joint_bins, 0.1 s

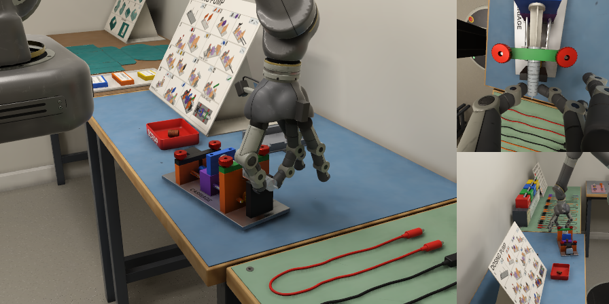R joints -23 43 -32 124 36 37 -62, 459 -36 90, -10 2 -100, 99 13 -9, 17, tips 0 -22 176, 30 100 173, 0 19 178, -30 103 173. Torso joints 859. Camera -17 -755 494, 45 81 -38, 87 -49 -2

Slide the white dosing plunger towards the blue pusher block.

128 128 128 128 128 128 128 5 128 126 128 128 128 128 128 130 129 128 128 128 128
